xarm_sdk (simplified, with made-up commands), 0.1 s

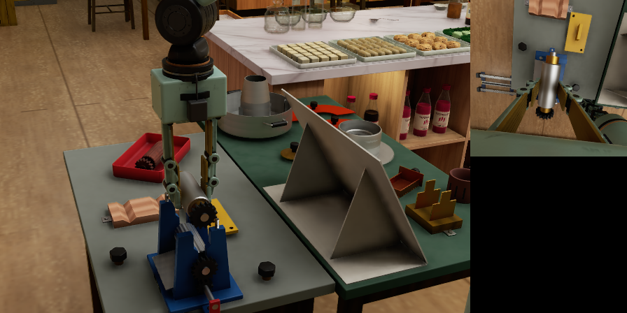R 546 -395 209, 0 -1 -100, -100 -1 0, 46. Base. Camera 811 558 756, -31 -85 -43, -94 34 1
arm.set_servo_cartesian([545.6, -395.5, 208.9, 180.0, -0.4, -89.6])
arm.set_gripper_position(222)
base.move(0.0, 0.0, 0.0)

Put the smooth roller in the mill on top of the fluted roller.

arm.set_servo_cartesian([545.7, -396.5, 202.1, 180.0, 0.0, -89.6])
arm.set_gripper_position(161)
